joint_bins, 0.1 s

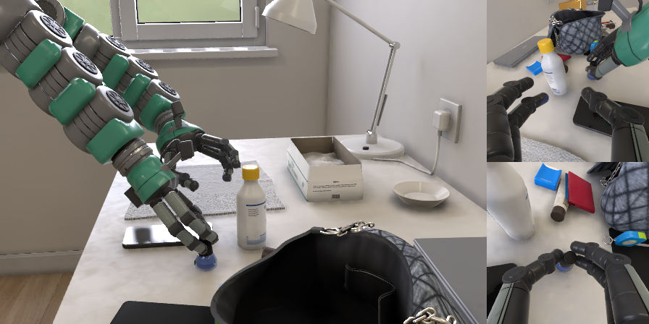R joints 14 12 -32 30 -20 -2 174, 657 -387 49, 49 -51 -71, -50 -83 25, 11, tips 0 -15 145, 12 11 145, -12 15 146. L joints -49 22 27 13 57 21 -45, 713 -259 96, 8 -92 -38, -98 0 -22, 55, tips 0 28 146, 12 -54 147, -12 -35 147. Camera 407 -1041 390, 41 86 -30, 90 -44 -2

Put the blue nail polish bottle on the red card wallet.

127 128 129 128 127 128 127 0 128 128 128 128 128 128 128 128 128 128 128 128 128 128 128 128 111 128 128 128 128 128 128 128 128 128
